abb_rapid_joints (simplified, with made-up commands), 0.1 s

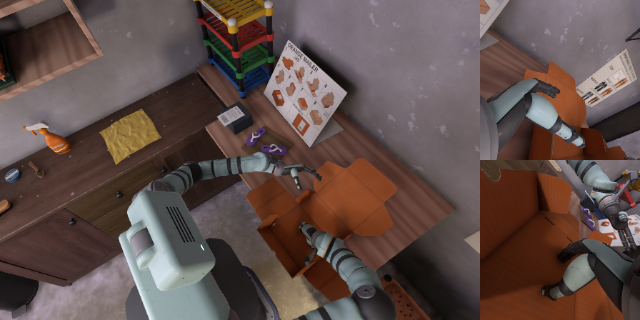R joints 98 37 -123 97 -44 5 131, 439 -25 834, 1 1 -100, 16 99 1, 57, tips 12 4 104, 17 73 105, 4 73 105. L joints 30 39 -28 89 116 -31 42, 552 110 949, 1 -100 -5, -98 -2 21, 81, tips 13 11 103, 18 -89 104, 3 -90 105. Torso joints 269. Base. Camera 157 -247 1941, 20 51 -84, 84 -53 -12
T_ROB_R: MoveAbsJ [98.4,36.7,-123.3,96.7,-44.0,5.4,131.0], v10, fine, tool0;
T_ROB_R: g_MoveTo 57.2;
T_ROB_R: Set_thumb [11.9,3.5,103.9];
T_ROB_R: Set_index [17.3,73.5,105.2];
T_ROB_R: Set_middle [3.6,73.2,105.1];
T_ROB_L: MoveAbsJ [29.5,39.1,-28.0,88.6,115.5,-30.8,41.6], v10, fine, tool0;
T_ROB_L: g_MoveTo 80.6;
T_ROB_L: Set_thumb [12.8,10.7,103.2];
T_ROB_L: Set_index [17.8,-89.2,104.2];
T_ROB_L: Set_middle [3.3,-89.9,104.9];
Set_torso [268.6];
Set_base [0.0,0.0,0.0];

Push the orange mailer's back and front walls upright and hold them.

T_ROB_R: MoveAbsJ [97.5,36.0,-123.4,95.5,-44.3,6.4,130.6], v50, fine, tool0;
T_ROB_R: g_MoveTo 61.2;
T_ROB_R: Set_thumb [10.9,1.5,104.1];
T_ROB_R: Set_index [17.3,73.3,105.2];
T_ROB_R: Set_middle [4.2,75.5,107.1];
T_ROB_L: MoveAbsJ [29.3,33.7,-27.3,83.2,116.5,-32.3,36.0], v300, fine, tool0;
T_ROB_L: g_MoveTo 77.3;
T_ROB_L: Set_thumb [12.8,5.8,104.2];
T_ROB_L: Set_index [17.8,-84.3,105.2];
T_ROB_L: Set_middle [3.3,-84.0,104.9];
Set_base [0.1,-0.1,0.0];
